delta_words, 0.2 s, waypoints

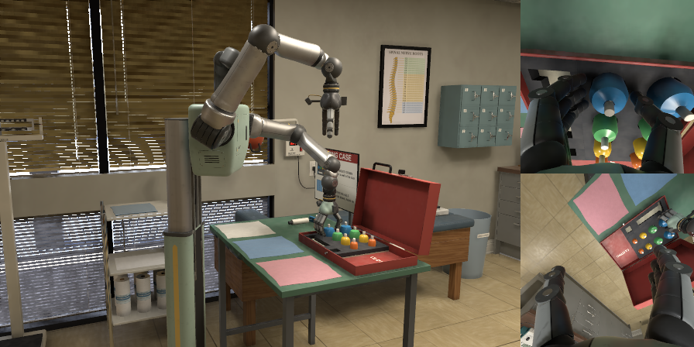R 260 98 1609, 0 100 0, 17 0 98, 126, tips 0 -75 145, 23 74 147, 0 74 147, -23 74 147. L 320 581 1960, 0 100 0, 93 -1 38, 66, tips 0 44 145, 23 -38 147, 0 -40 147, -23 -36 147. Base. Camera 631, 0 15 99, 100 0 0

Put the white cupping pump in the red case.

R right 0 L close 3t500497500i500499500m500500500r500497500 B500500500
